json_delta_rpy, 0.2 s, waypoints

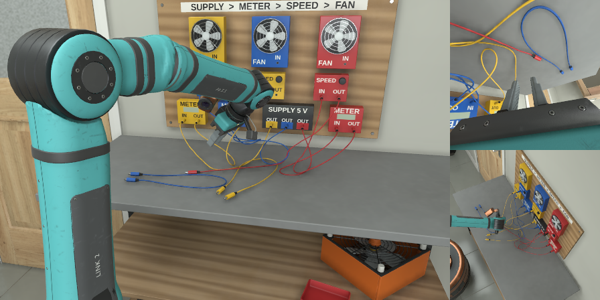R 653 149 113, 2 63 -78, -100 3 -1, 24. Camera -182 -471 499, 76 53 -37, 57 -82 -2

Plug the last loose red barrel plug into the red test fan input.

{"arm": {"position": {"x": -27.0, "y": 39.7, "z": -32.5}, "rotation": {"roll": 8.7, "pitch": 0.2, "yaw": 28.0}}}
